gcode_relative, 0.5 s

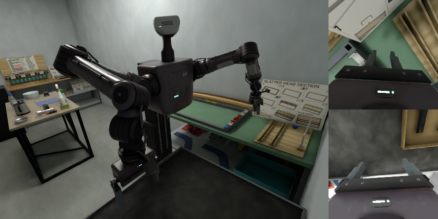R 387 -476 1042, 0 0 -100, 0 -100 0, 110. L 345 597 876, 11 15 -98, 72 -69 -3, 40. Base. Camera 708 -633 1441, -69 60 -40, 68 72 -9

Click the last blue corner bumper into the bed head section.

T2 G91 G1 X147.6 Y15.5 Z0.9 A0.7 B-2.1 C7.8 S39.9
